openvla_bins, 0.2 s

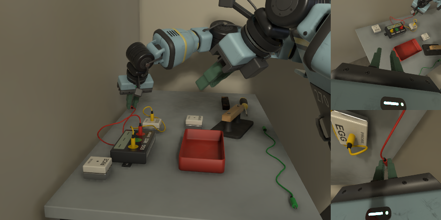R -120 -18 1161, -20 71 68, -92 10 -38, 11. L 83 -55 630, -54 48 69, 69 -21 69, 26. Base. Camera 400, 1 -96 -29

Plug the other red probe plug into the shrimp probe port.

148 105 126 96 138 128 0 128 128 128 128 128 128 59 128 128 128
